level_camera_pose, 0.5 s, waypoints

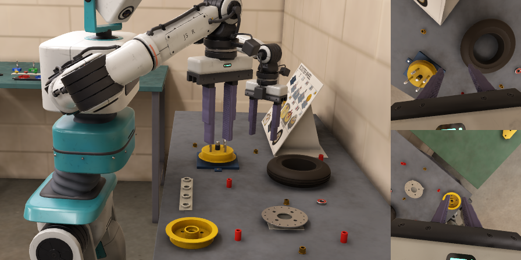R 55 335 1028, 1 100 0, -86 0 -51, 34. L 228 508 1592, -1 100 0, 76 1 -65, 70. Base. Camera 1486, 1 30 95, 100 -2 0
R514584507501600500414500449034 L557627648499600500576501435070 B500500500

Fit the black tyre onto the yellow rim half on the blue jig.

R514584507500600500414500448034 L583634635500600500586500449070
